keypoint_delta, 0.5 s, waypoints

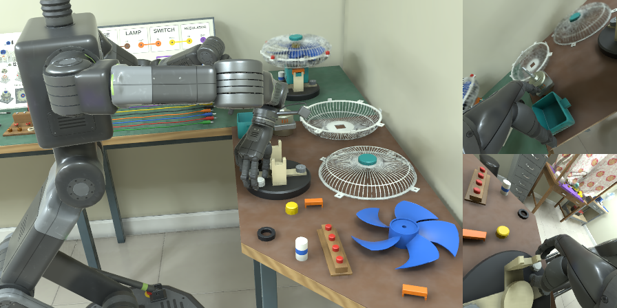R 23 646 1068, 0 100 1, -55 1 -83, 41, tips 15 18 124, 24 74 126, 7 75 125, -10 41 63, -22 40 58. L 11 608 1430, 0 100 0, -100 0 1, 96, tips 16 11 123, 24 -104 125, 7 -105 125, -10 -40 66, -21 -39 60. Camera 688, -3 47 88, 100 7 0

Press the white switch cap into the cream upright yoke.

R488481484504500501500499494t500500500i500500500m500500500r500499503l501500501 L500500500t500500500i500499500m500500500r500500499l500500500
